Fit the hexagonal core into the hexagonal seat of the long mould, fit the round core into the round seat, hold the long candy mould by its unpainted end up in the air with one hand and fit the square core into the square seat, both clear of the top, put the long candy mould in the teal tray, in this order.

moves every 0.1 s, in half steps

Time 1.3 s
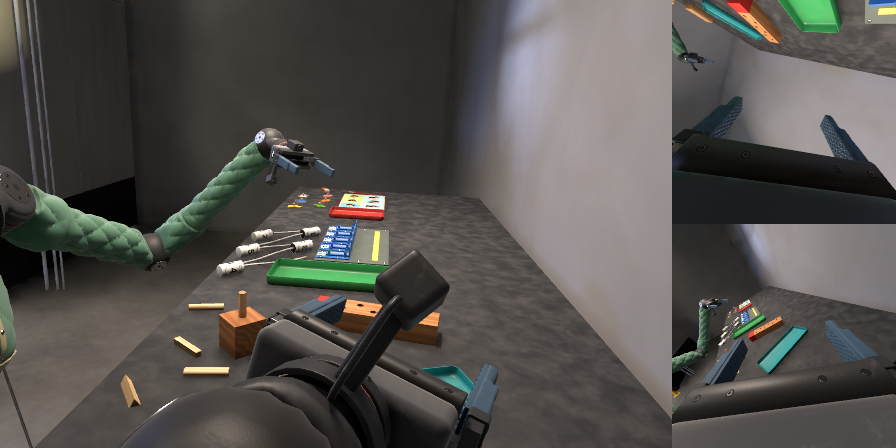C514 R518542336543513589587521455110e416632297 L492547568563524426573513567110e366620615

R498498500 L498496500
R498494500 L498494500
R498486500e503488505 L496486497e506490497
R496474497e503478505 L496476497e506480497
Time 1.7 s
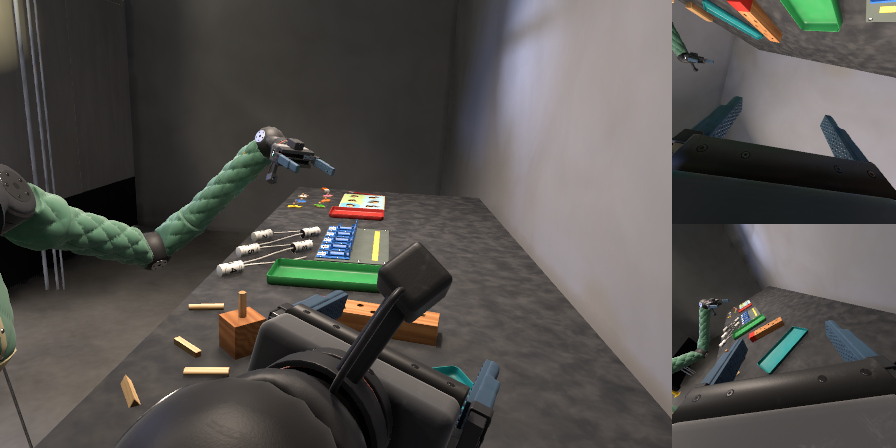C514 R518540336543514589587521455110e416631297 L492545568563524426573513567110e366619615

R496464497e503466505 L496462499e506468497
R496456499e504458503 L498454500e508460497
R498446500e506452501 L498446500e510454497
R498442500e508450501 L498444500e512452498
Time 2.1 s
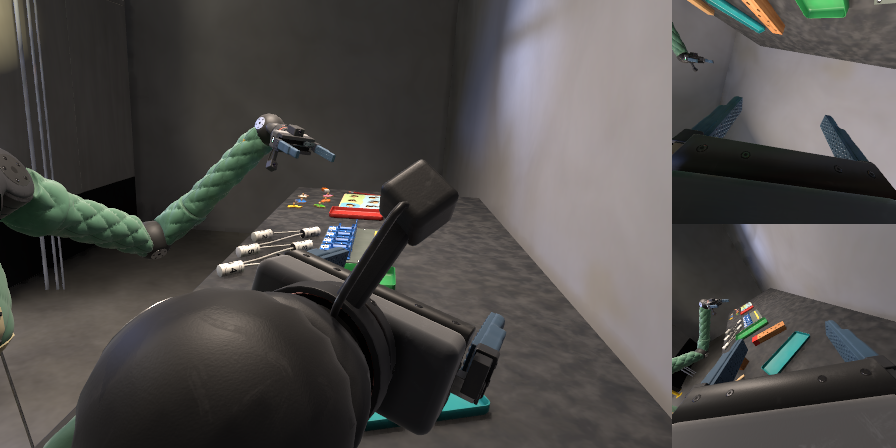C514 R518531336543514589587521455110e416623296 L492536568563523426573513567110e366610615

R498450500e508454503 L498450500e510456497
R498456500e505458505 L498454500e508460497
R498458498e503460505 L498458500e507462495
R496456497e503458505 L496456497e507460495
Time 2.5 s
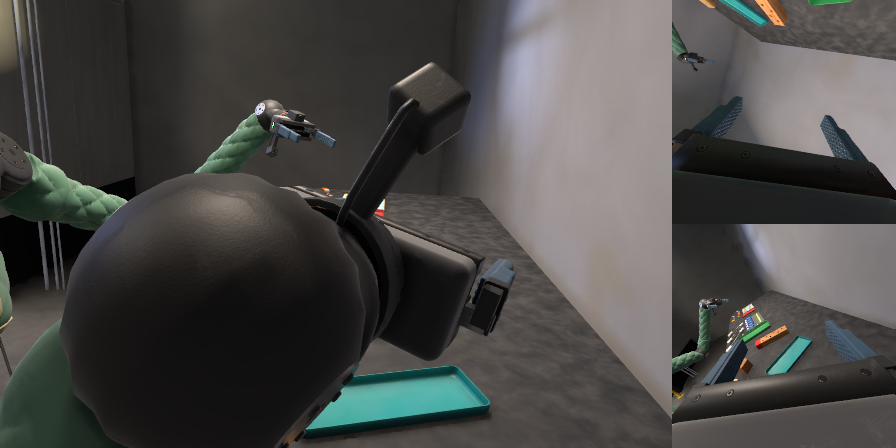C514 R518521336543514589587521455110e417613296 L492527568563524426573513567110e366601615

R496454499e503458505 L496454497e508458497
R496458499e503460505 L496456499e508460497
R498456500e505458505 L498456500e509460495
R498454500e505456505 L498454500e509458495
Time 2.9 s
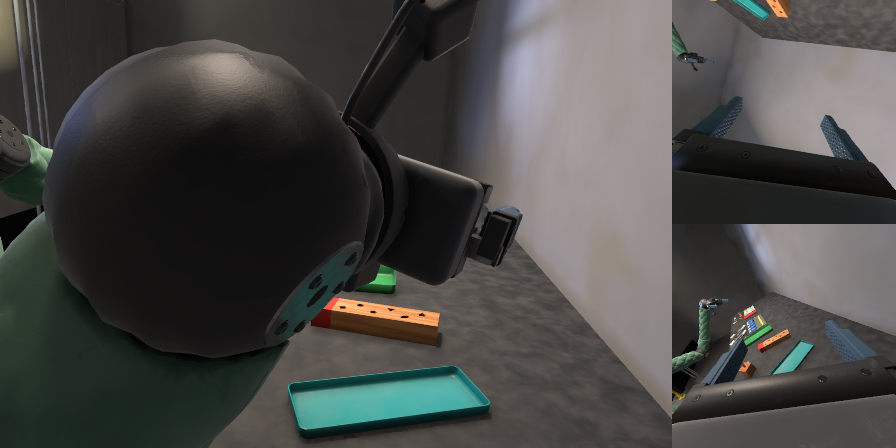C514 R518512336543514589587521455110e416604296 L492517568563524426573513567110e366592615

R498454500e505456505 L498454500e508458497
R498456498e503458505 L496456499e508460497
R498454498e506456503 L496454499e509458495
R496456499e503458505 L498454498e511460495
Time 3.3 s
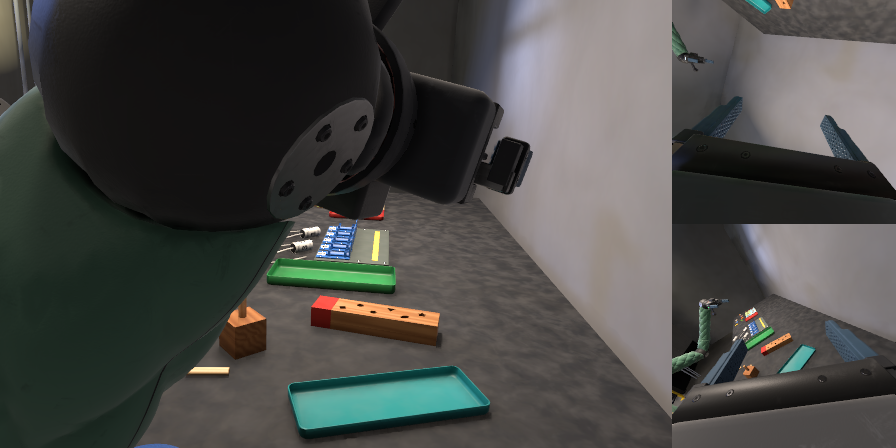C514 R518503336543514589587521455110e416595296 L492508568563524426573513567110e366583615

R496452499e505456505 L498452498e511456495
R498458498e503458505 L496458499e509460495
R498456498e503458505 L496456499e506460497
R496462499e503462506 L498462500e507462495
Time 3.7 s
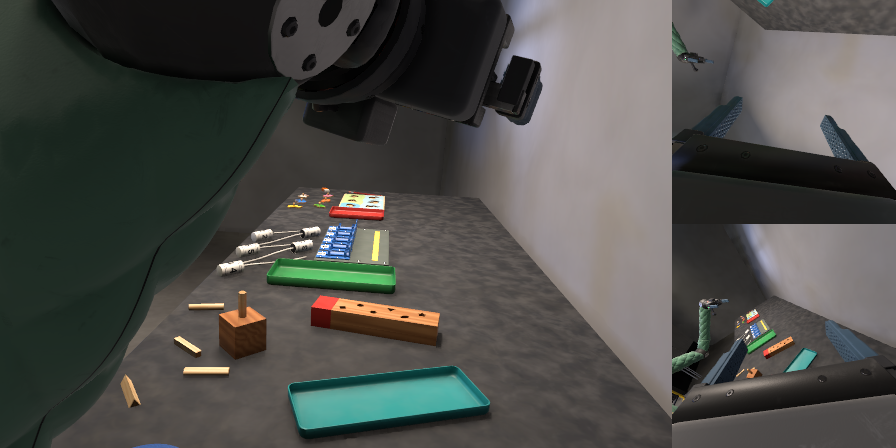C514 R518494335543514589587521455110e416586296 L492499568563524426573513567110e366574615

R496472499e501470508 L498470500e505470495
R498486500e501484506 L496484499
hold
hold
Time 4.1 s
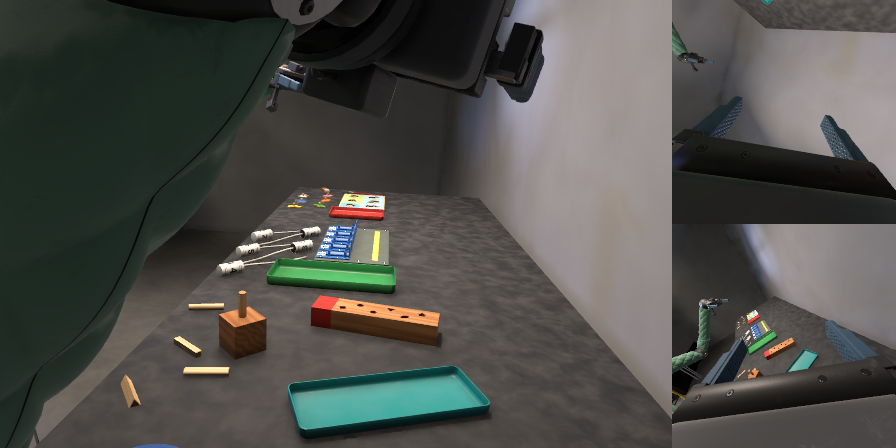C514 R518492336543514589587521455110e415582297 L492497568563524426573513567110e365570615

hold
hold
hold
R487502522488500486500 L489516480503496506500
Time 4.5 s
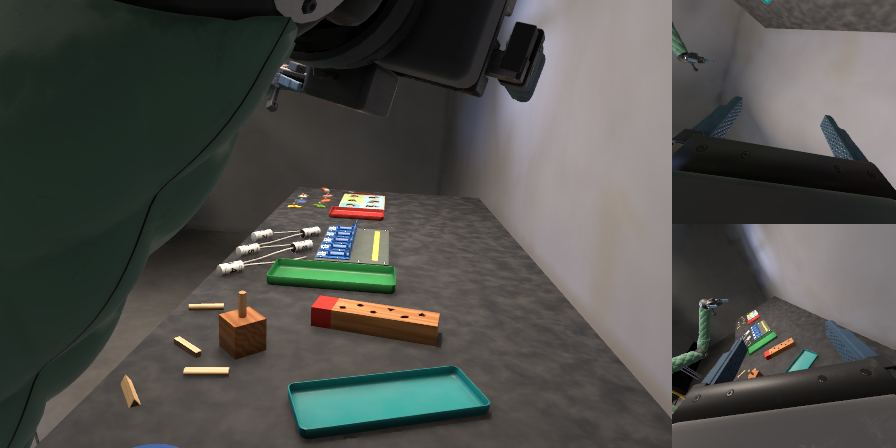C514 R518492336543514589587520455110e416582296 L492497568563524426573513567110e365570615

R479510552474500472500 L482540457506492515500
R467518578459500460500 L470562437511488524500
R461520592452500453500e491514505 L464576426512484528500e463480521
R460526599447498448500e493512505 L459582420514482530500e467478520
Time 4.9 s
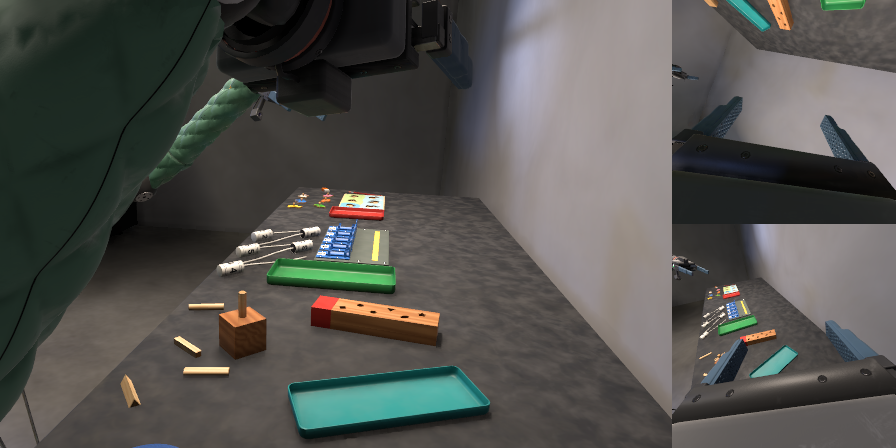C514 R512496351549525584587485454110e413585296 L487509556565538434564519574110e356567619

R460534601444496450500e492508499 L459586418514482530500e477478517
R458540599442494452500e491500493 L457584417514480528500e488478512
R456544599442490454491e493494491 L453586417514480528469e499484506
R454546597441488458500e498488488 L450584420514480528500e512494500
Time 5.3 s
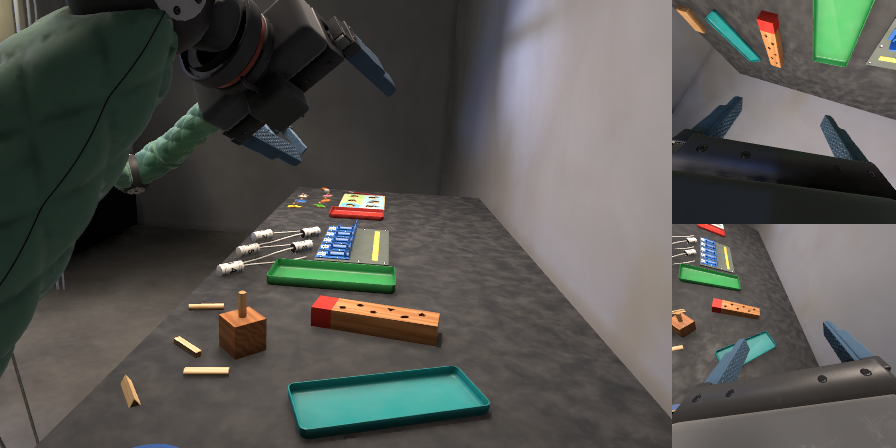C514 R504505373557539572574438474104e410585294 L478529539563558448548523585110e351562622

R452552596439486459461e504482488 L450584422513480526460
R450558596437482461500e512478489 L448582422513480526460
R450562596436480465460e519474495 L446584422515480524460
R448566598436478467469e528472502 L444584422515478524470
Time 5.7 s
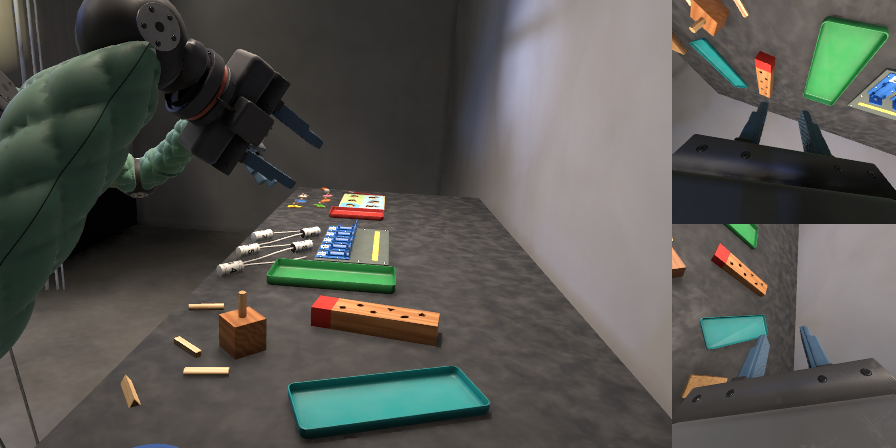C514 R494517394563552558554417517044e412581291 L468547522558574464530522593044e356564620

R446568596436478469500e537474513 L442582423513478522500
R445574593435476473500e547478525 L440584423513478522500
R445578591435472477500e553482538 L440584425515478520500
R445580589438472481500e558488548 L443582428515478520500
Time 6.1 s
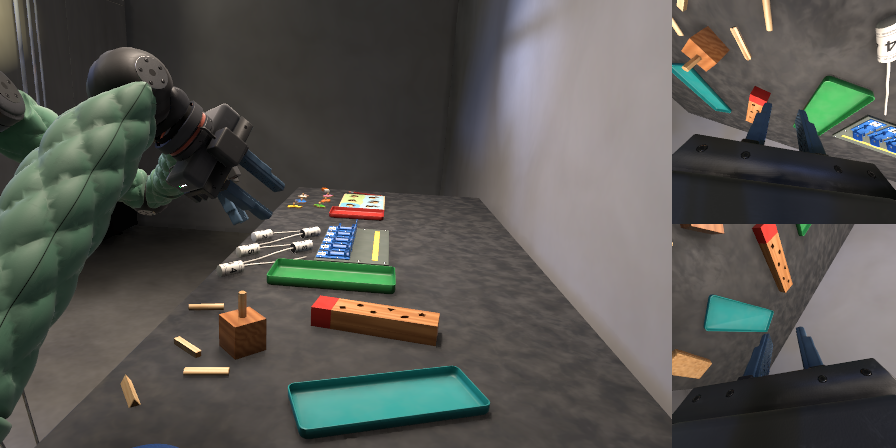C514 R482536416566564539527431567034e421575295 L454568505549586484509514599034e367575611

R445580587438472483500e562492559 L446582426515476520500e569552437
R444584585439470486500e563494569 L446584426516478518500e576512458
R444588585439470490500e564498578 L445584428514478516500e582476475
R444590583441470492500e561500585 L449578443512482514500e569470483
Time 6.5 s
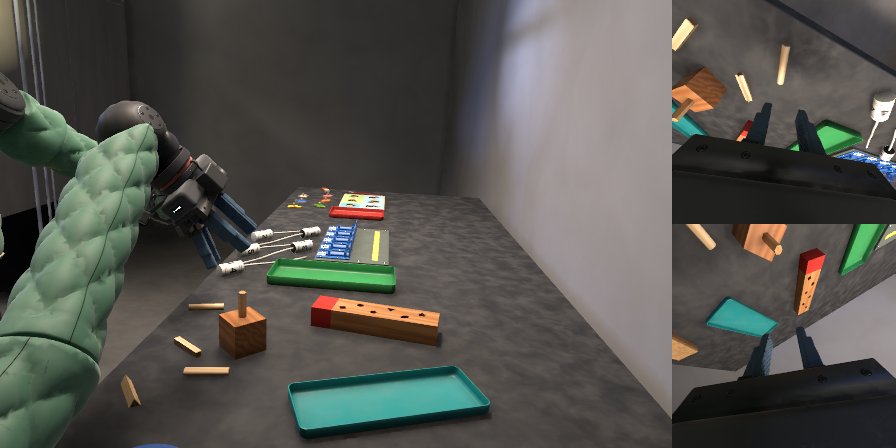C514 R472552433567570525506462592034e434574310 L445584491540591499493505600034e383579602

R447586577444472494500e557494583 L457566462509488511500e546478488
R452586568452474497500e560462561 L467550479505494507500e523482497
R463578551464480497500e560430537 L479530493e505486507
R478558527478488499500e543430512 L490512497e499490506
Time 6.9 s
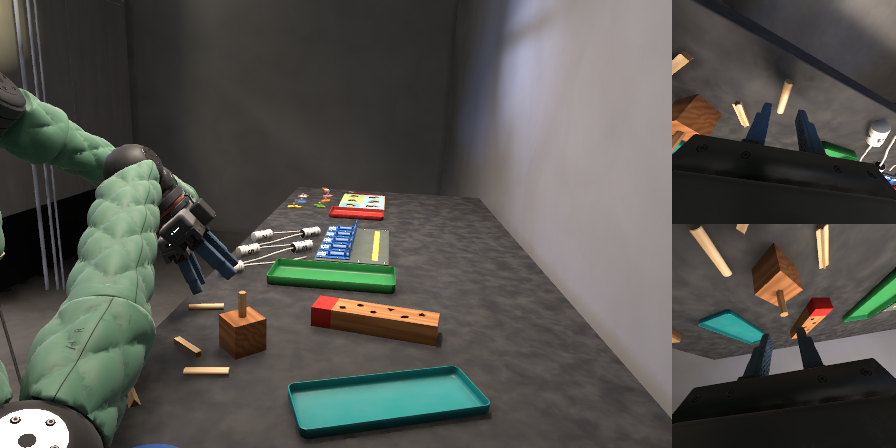C514 R462572448567573510487498599034e447566323 L438596486536593505487500599034e389575601

R489538507e521452497 L494502497
R494518497e507474491
Re501490494
R498498498
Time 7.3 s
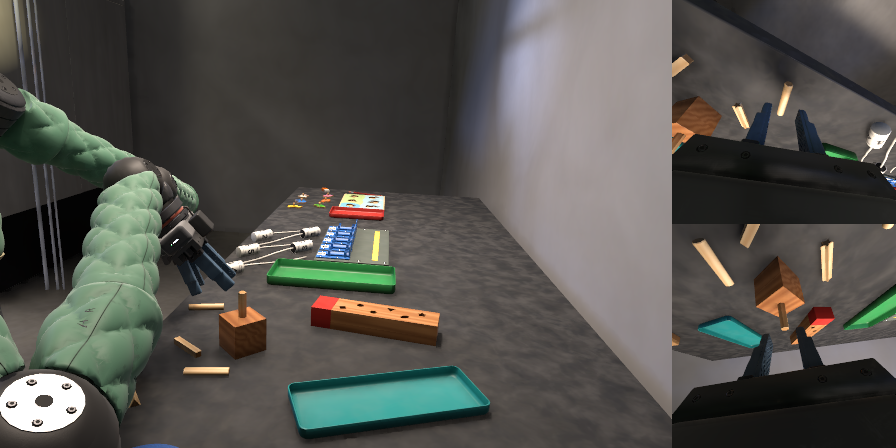C514 R462576448566574509486500599034e450560323 L438596486536593505487500599034e389575601

R500496500500500500500
R498498500
hold
L498496498500498500500
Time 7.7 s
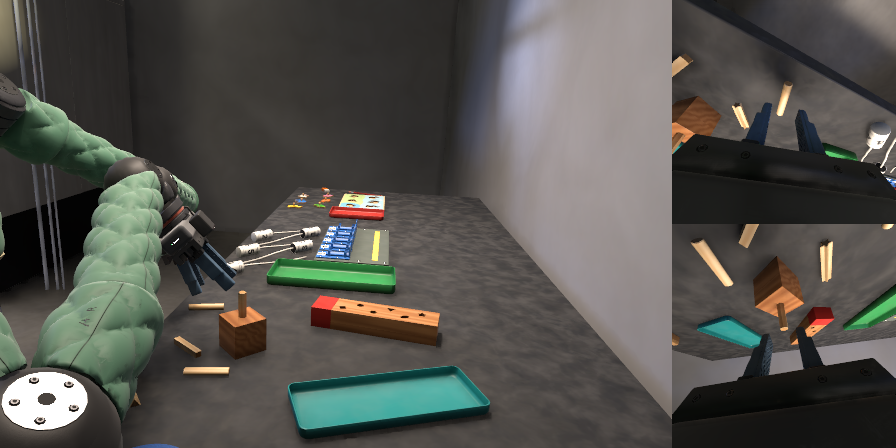C514 R462576449566574509486500599034e450560323 L438596486536593505487500599034e389575601

hold
R499496496 L498498498500500500500
R497494495
hold
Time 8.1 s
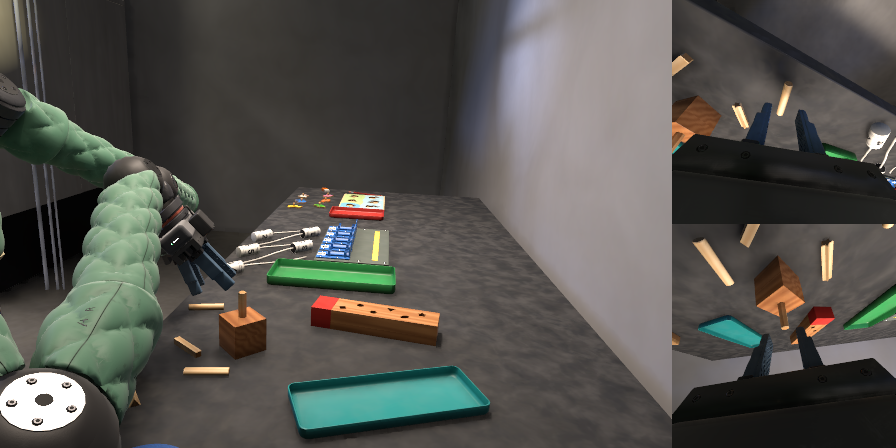C514 R462576448566574509486500599034e450559323 L438596486535593505486500599034e389575601

hold
hold
Re501492496
Re509470493
Re517448492
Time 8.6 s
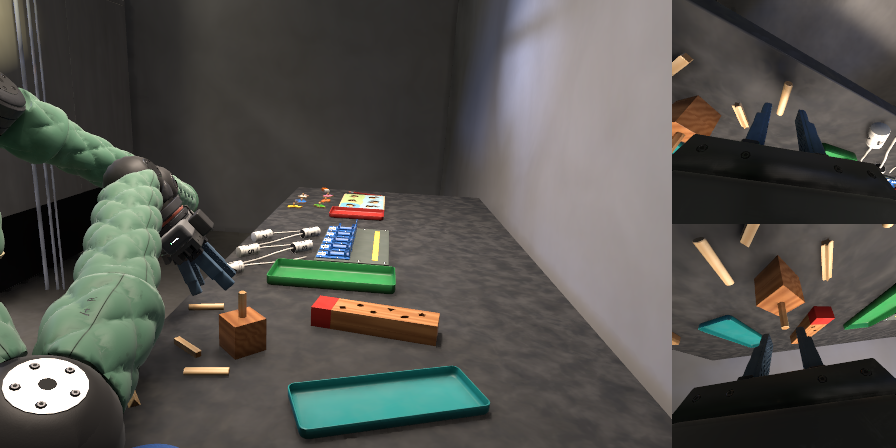C514 R462576448567574509486500599034e451557323 L438596486536593505486500599034e389574601

Re521436493
Re519438495
Re517440496
Re515442494
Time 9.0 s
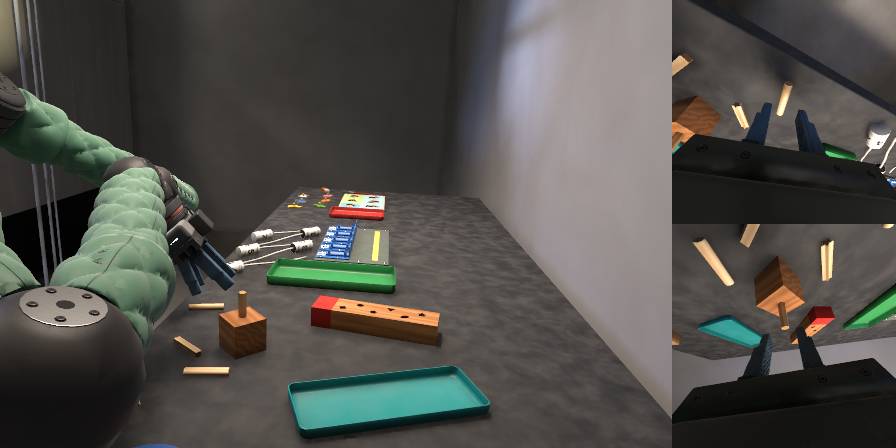C514 R462576448567574509486500599034e455543322 L438596486536593505486500599034e389575601

Re516434498
Re514438498
Re514436502
Re510450501
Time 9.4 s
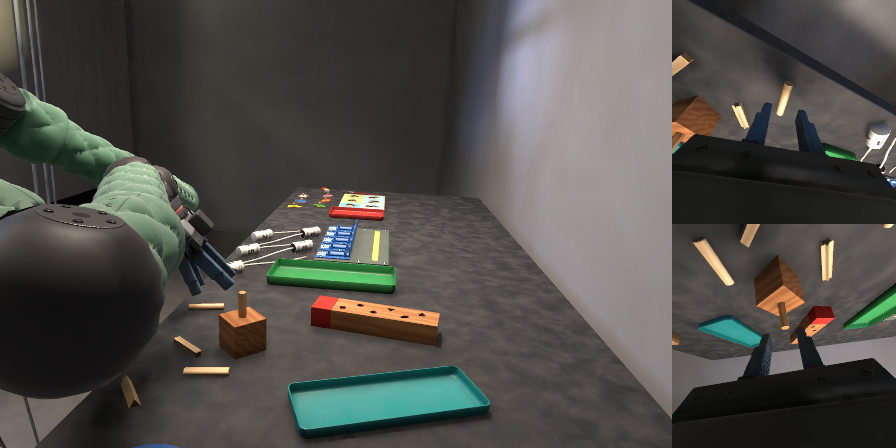C514 R462576448567574509486500599034e459530323 L438596486535593505486500599034e389574601

hold
hold
hold
R504506499 L500510498
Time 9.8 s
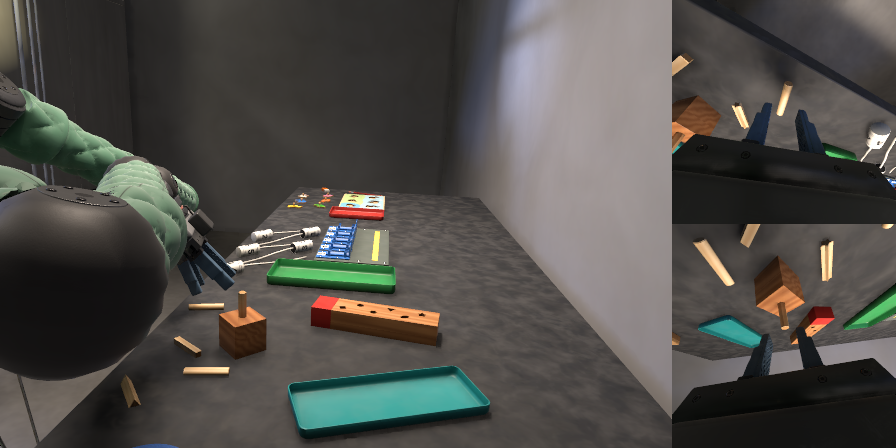C514 R462576448566574509486500599034e460527323 L438596486536593505486500599034e389575601

R510516501 L500524498
R516526502 L500534498
R518530502 L500536498
R516530502 L500530498
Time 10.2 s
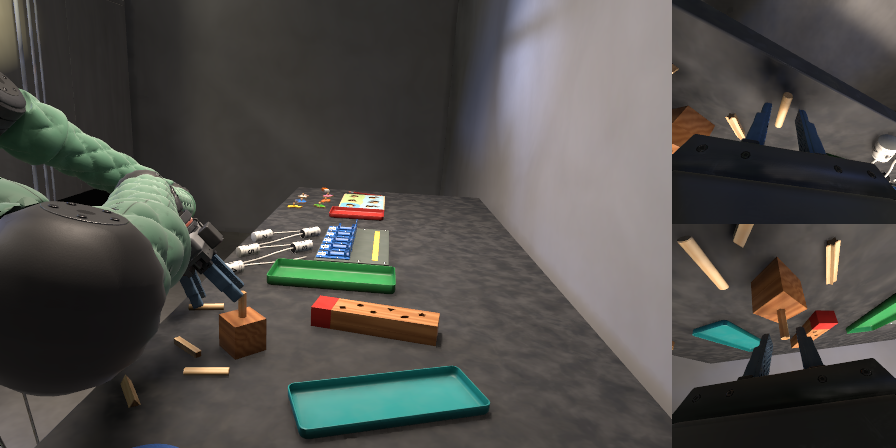C514 R466582449566574509486500599034e459529323 L438604486535593505486500599034e386577601

R514524502 L500518498
R512516500 L500508498
R506510499
R500504498
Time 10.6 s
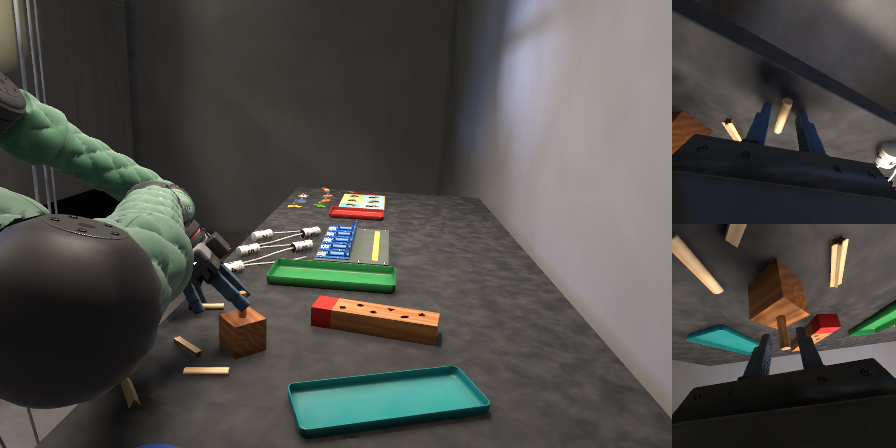C514 R468586450566574509486500599034e459531323 L439606486535593505486500599034e384578602

hold
hold
R498498498500500502466 L498496498500502500466
hold
hold
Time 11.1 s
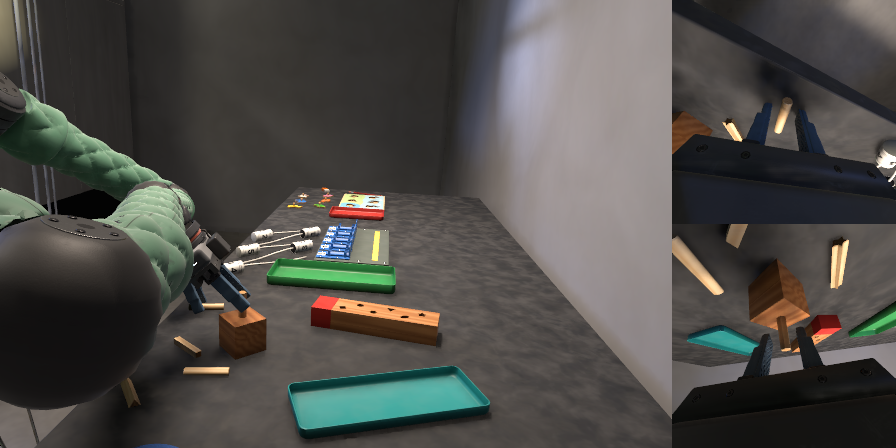C514 R468586449566575509486500599034e459531323 L438606486535593504487500599024e384577602

hold
hold
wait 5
L497496495
hold
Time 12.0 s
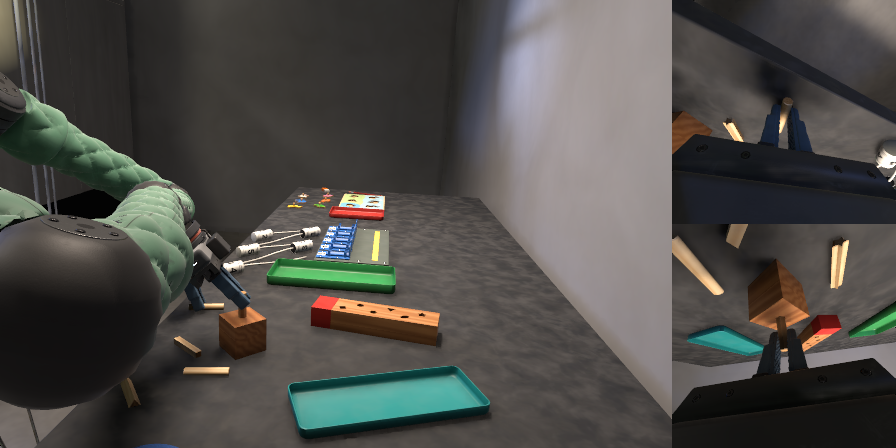C514 R468586449566575509486500599011e459531323 L438606486535593504487500599012e385578602

hold
L498496498
hold
R498494500
R498482500
R498468498
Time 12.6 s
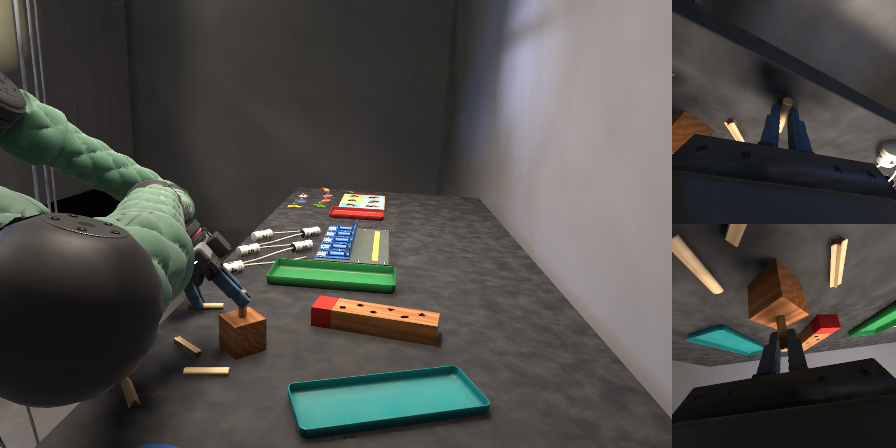C514 R468585450566575509486500599011e459531323 L438606486535593504487500599012e385578601

R498454498
R502444500
R515448506500492500500
R539454513500482502500
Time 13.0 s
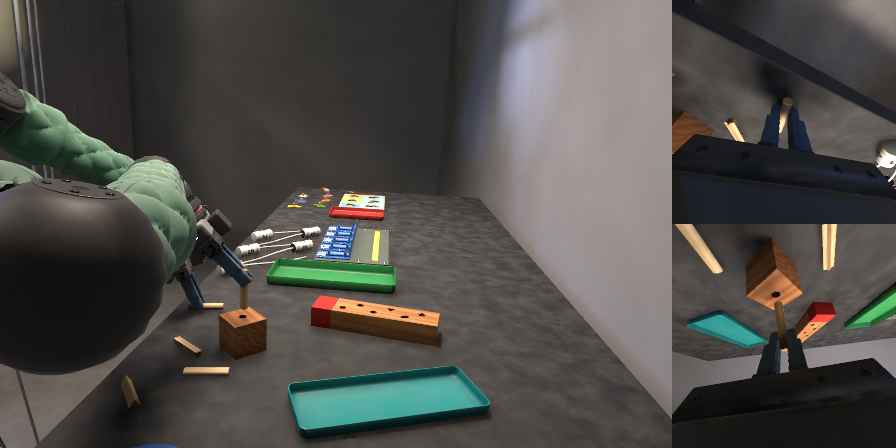C514 R469575450565575510484500599011e460524322 L438606486535593504487500599012e385578601

R569470526499470504500
R596482536499458506500
R612494540499450506500
R617498543502448502500
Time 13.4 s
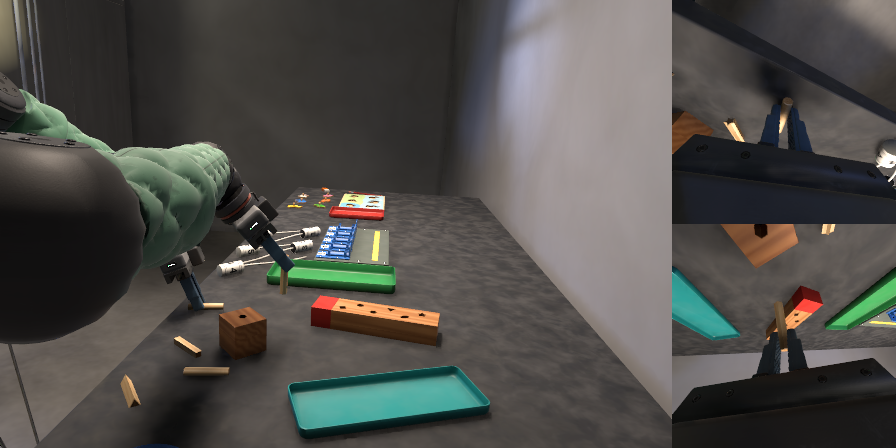C514 R488571458557578526457501590011e458517318 L438606486535593504487500599012e385578601

R617502543502448500500
R617508543504448499500
R615514542505448497500
R602518538507452495500
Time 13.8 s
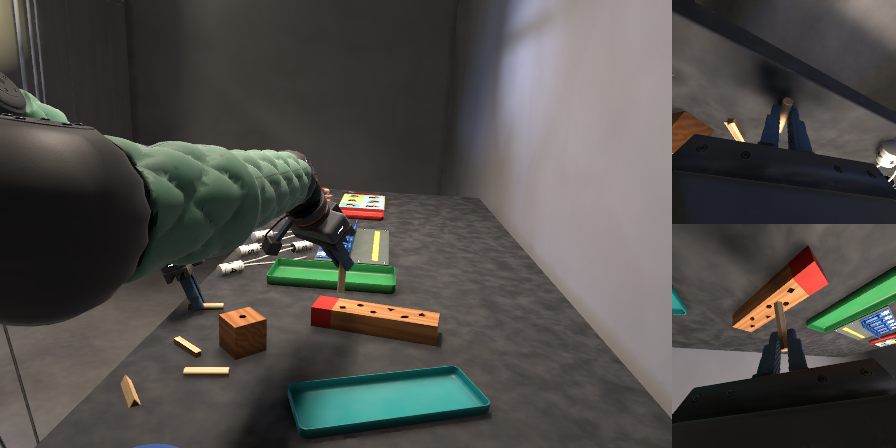C514 R513573467543577546427500568011e459516319 L438606486535593505487500599012e385578601

R579526529505464495500e515510534
R552532517505476497500e512512528
R521528507e507520519
R504522501e504522513
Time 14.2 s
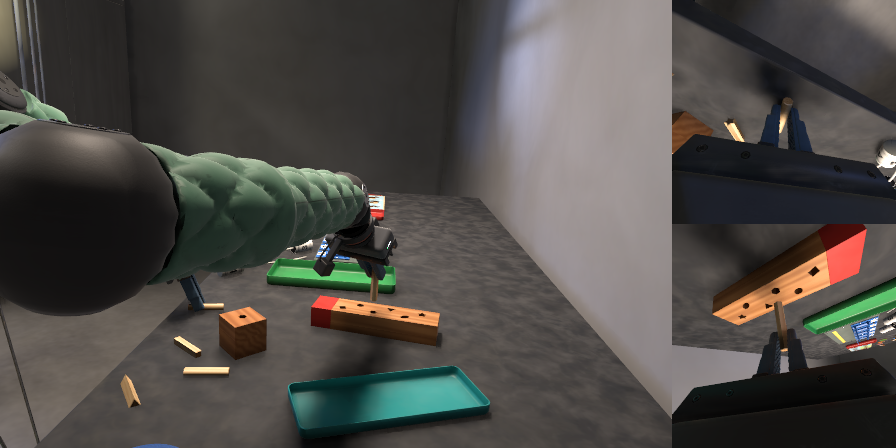C514 R525579472535575556415500553011e461517324 L438606486535593504487500599012e385578601

R498510498
hold
hold
L498498498
hold
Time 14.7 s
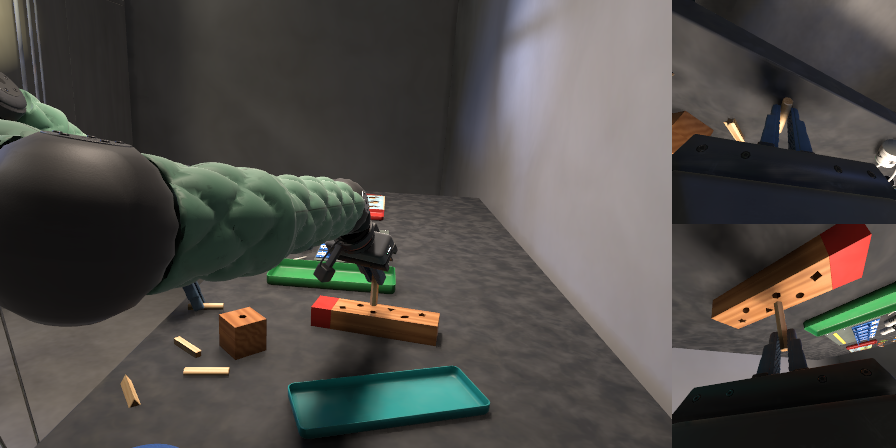C514 R525581472535575556415500553011e461518324 L438606486535593504487500599012e385578602

hold
R498502500
R498506500500498498500
R496508497
R497508495
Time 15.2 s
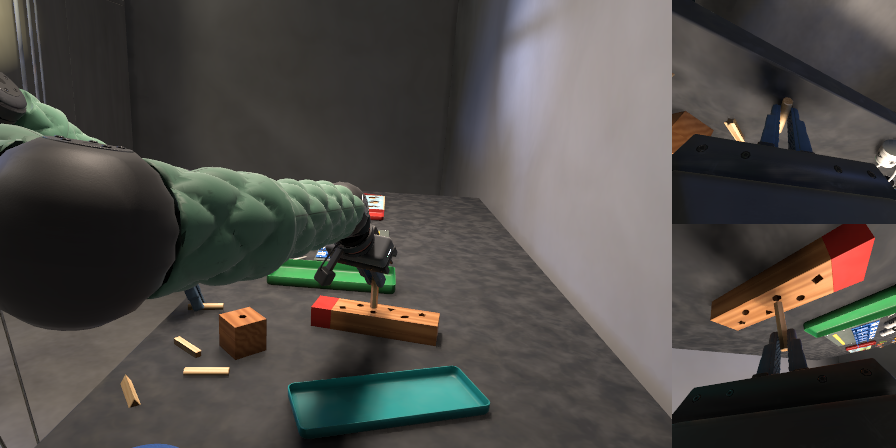C514 R525583472535575557415500552011e461519324 L438606486535593504487500599012e385578601

R498506498
R498504498
hold
hold
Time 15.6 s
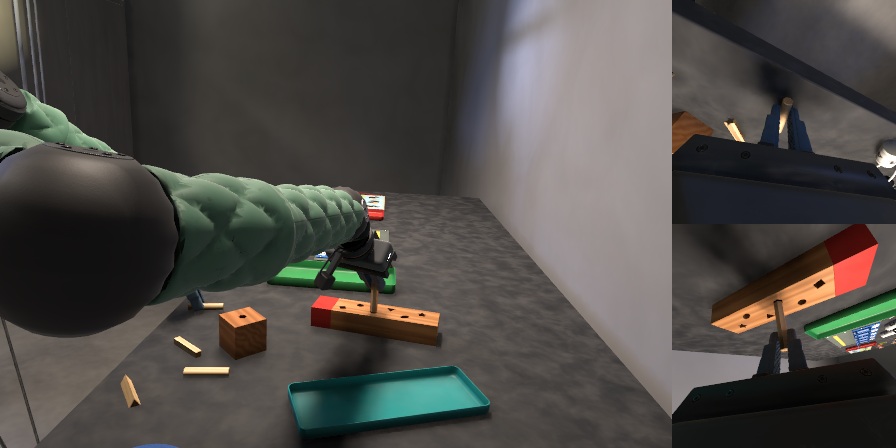C514 R525584471535575557415500552011e461520324 L438606486535593504487500599012e385578601

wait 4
R498496500
hold
hold
R496498499
hold
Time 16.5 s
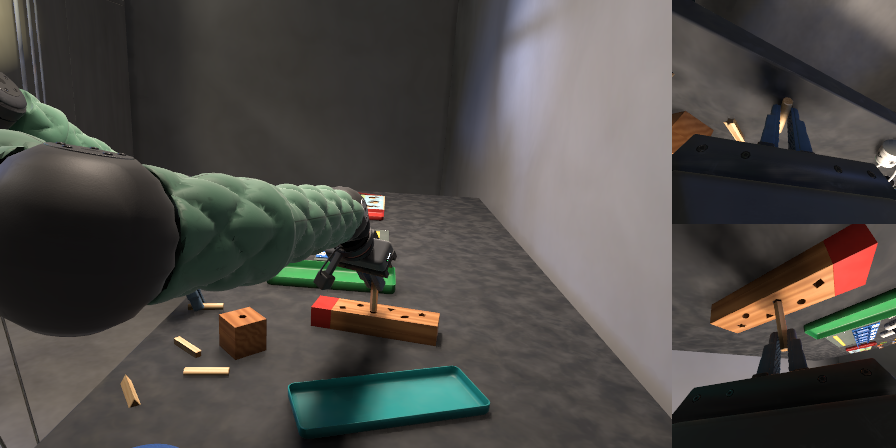C514 R525584472535575557415500552011e461520324 L438606486535593504487500599012e385578601

hold
R499498496500502500500
R497500495
R496502497
hold
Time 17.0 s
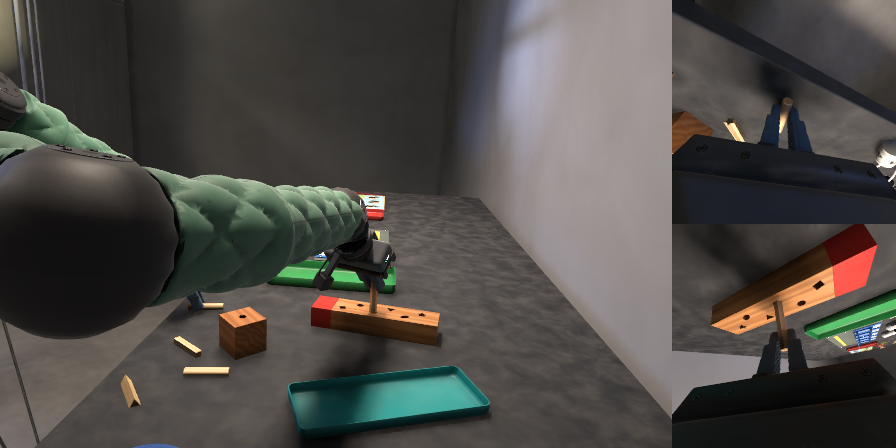C514 R525585472536575556415500553011e461520324 L438606486535593504487500599012e385578601

R498500498
R496500497
hold
R498498498
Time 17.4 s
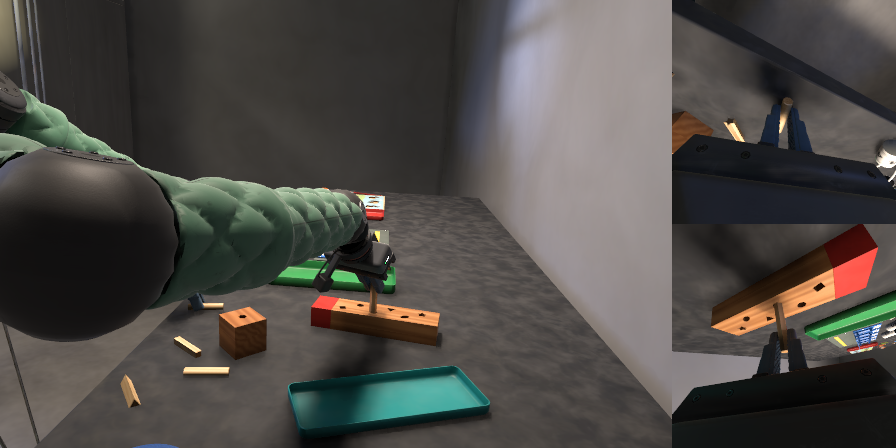C514 R525585471536575556415500553011e461521324 L438606486535593504487500599012e385578601

R498500498
R498502498
hold
hold
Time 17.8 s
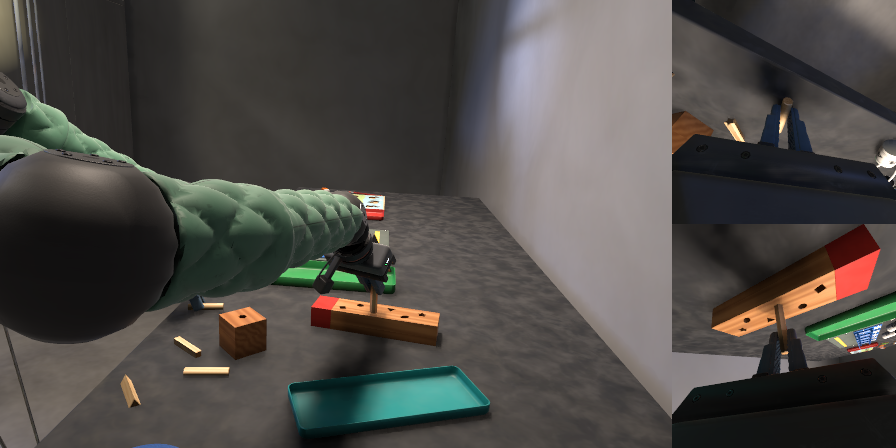C514 R525586471536575556415500553011e461521324 L438606486535593504487500599012e385578601

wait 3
R496504499
R496510499502498500500
R498518500
R498518498
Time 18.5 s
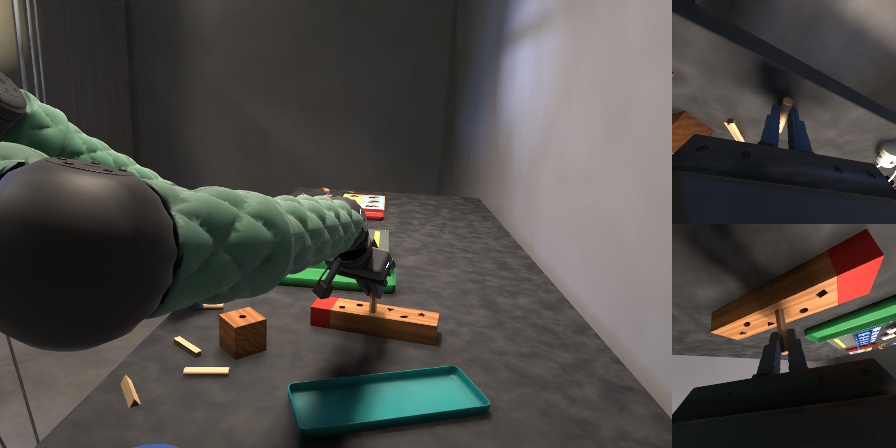C514 R525588472535574557415500552011e461523324 L438606486535593504487500599012e385578601

R498518498
R498514498
R498508498
hold
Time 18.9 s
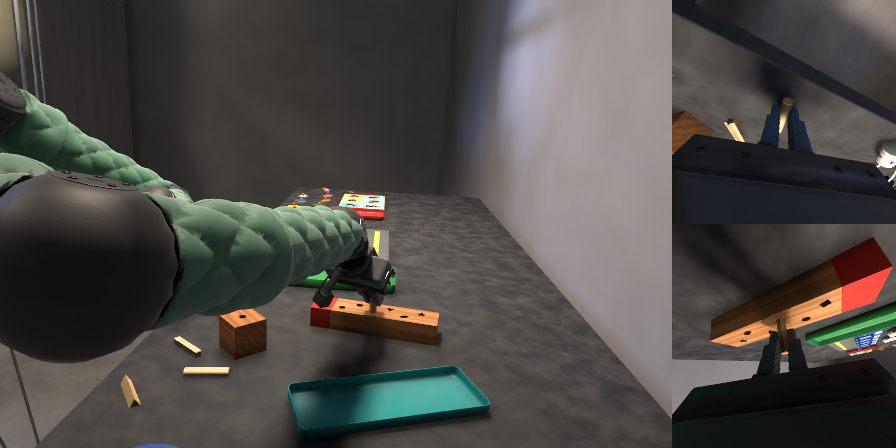C514 R525592471535574557415500552011e461524324 L438606486535593504487500599012e385578601

hold
hold
R498498498500500500512
hold
hold
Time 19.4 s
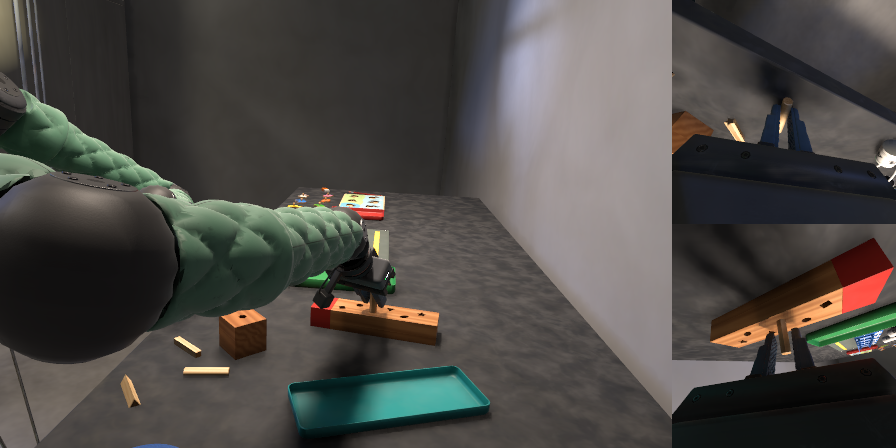C514 R525592471535574557415500552023e461524324 L438606486535593504487500599012e385578601

hold
R496486497
R495470495
R495452491500502500500 L498490498
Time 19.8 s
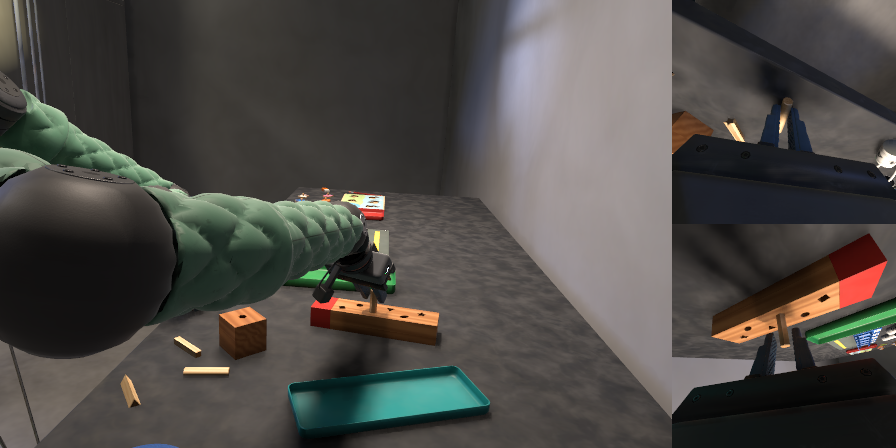C514 R525588471535574557415500553023e460523324 L438606486535593504487500599012e385578601

R495440489499504504500 L498476498
R504440488498512516500 L502460498502502498500
R517458490496524532500 L508450497506508499500
R529472494492534543500e523470550 L523450497516520498500
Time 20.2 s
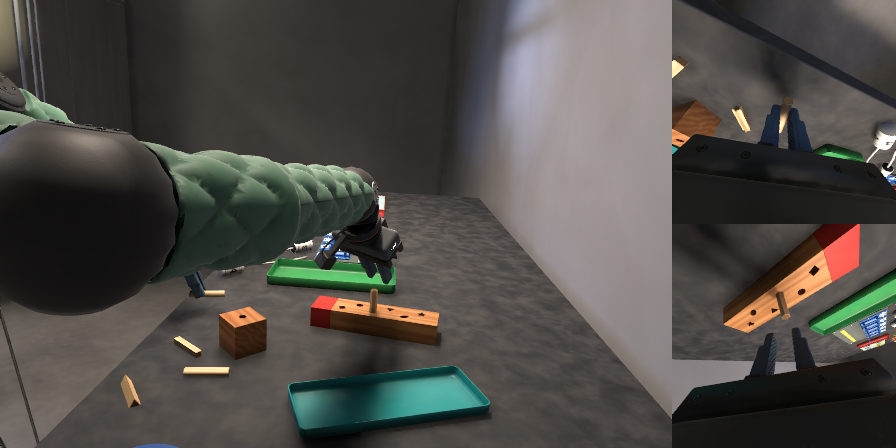C514 R527579469531579553421491560023e461516324 L439599486536593505490498599012e388575601

R535484495489542551500 L543458496527536494500e563458484
R539488495487548553532 L560464492536550491500
R539494493485550552500 L568466491540558491500
R537498493481552550540 L568470491545560494500
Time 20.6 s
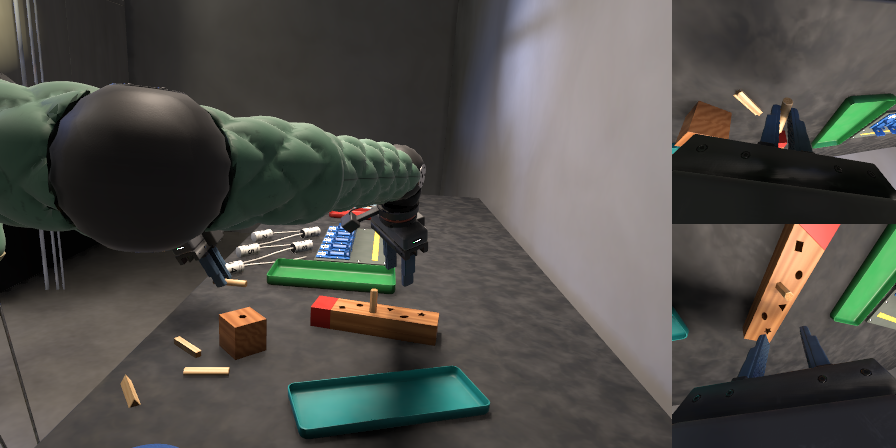C514 R536577468510593535458472586055e466511337 L453591485545588515527470592012e402565597

R537502493478552545540 L568470491547556494500
R537506493474554541500 L570470490549556495500
R540510491470556538500 L570470490549556497500
R535514493471552534500 L568472491551554499500
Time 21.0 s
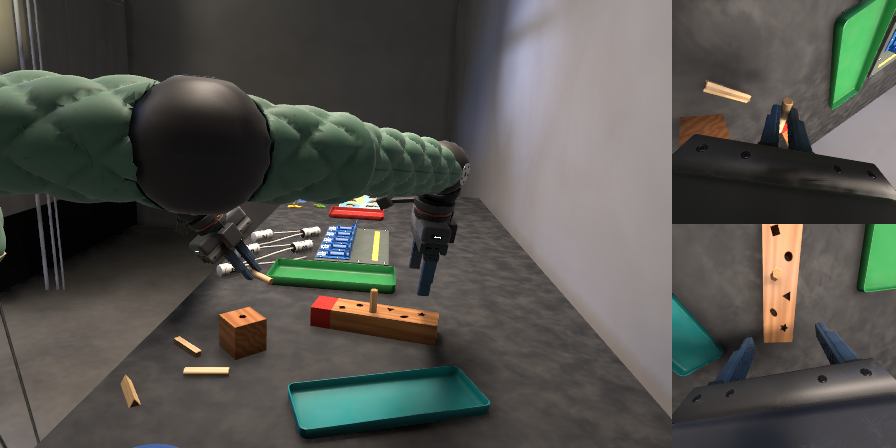C514 R545579467491598516504484599084e471508356 L468585483556579525557441557012e415553593

R531520494472546528500 L570472492554552501500
R523524493477534519500 L570474490556550502500
R513522494486520510500 L570472488558548504500e555422467
R503516494494508503500 L568474487560546506500
